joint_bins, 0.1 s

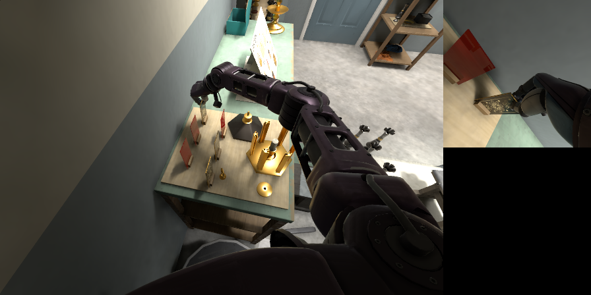R joints 71 29 -80 60 80 -41 -39, 670 -119 125, 30 -17 -94, 50 87 1, 0, tips 13 35 104, 20 44 106, 5 44 104, -8 34 49, -18 34 44. Torso joints 714. Base. Head -18 56. Camera 120 -24 623, 53 -17 -83, -31 -95 0

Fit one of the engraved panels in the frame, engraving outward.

131 129 128 131 128 125 131 0 128 128 128 128 128 128 128 128 128 128 129 128 128 128 128 128 128 128 128 128 128
